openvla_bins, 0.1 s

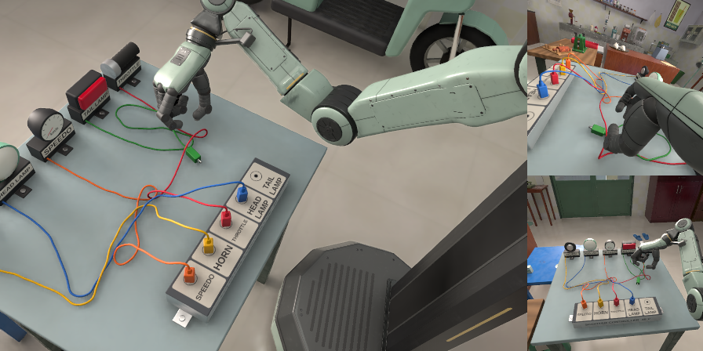R -162 -110 950, 1 82 58, -71 41 -57, 16, tips 22 31 128, 23 81 131, 8 52 89, -14 49 79. Base. Camera 827, 13 -55 -83

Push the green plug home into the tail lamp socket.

126 129 134 124 139 124 37 128 128 128 128 128 128 128 128 128 128 128 128 128 128 128
